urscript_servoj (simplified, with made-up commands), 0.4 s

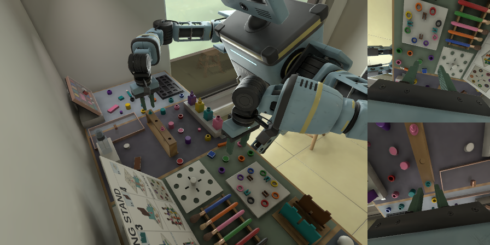R joints 127 21 -95 79 96 -87 -38, 585 -102 123, 0 0 -100, 100 9 0, 29. L joints 151 66 -112 126 -77 88 -27, 410 303 172, 0 0 -100, 100 10 0, 48. Torso joints 345. Base. Camera 728 602 666, -30 -67 -68, -90 43 -3
right: servoj([2.2080, 0.3705, -1.6659, 1.3773, 1.6692, -1.5246, -0.6604])
right: rq_move(188)
left: servoj([2.6342, 1.1557, -1.9512, 2.1966, -1.3499, 1.5324, -0.4778])
left: rq_move(143)
set_torso([0.345])
set_base([0.000, 0.000, 0.0000])

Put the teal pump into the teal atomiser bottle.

right: servoj([2.1676, 0.3686, -1.6768, 1.3822, 1.6364, -1.4916, -0.6522])
